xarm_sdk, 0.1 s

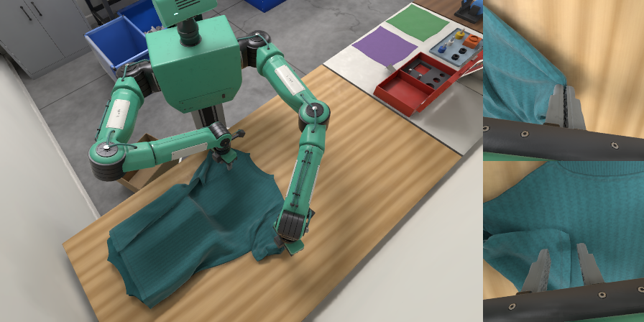R 386 0 867, 0 0 -100, 88 48 0, 36. L 778 113 881, 0 0 -100, 98 20 0, 2. Base. Camera 1004 -48 1900, -51 9 -86, 29 95 -7
right.set_servo_cartesian([386.4, -0.4, 867.2, -179.8, -0.1, 118.4])
right.set_gripper_position(278)
left.set_servo_cartesian([777.7, 112.8, 880.9, -180.0, 0.2, 101.8])
left.set_gripper_position(19)
base.move(0.0, 0.0, 0.0)

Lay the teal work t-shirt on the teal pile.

right.set_servo_cartesian([386.8, -2.6, 863.9, -179.7, -0.1, 117.7])
left.set_servo_cartesian([777.7, 112.9, 881.0, -180.0, 0.2, 101.9])
left.set_gripper_position(4)
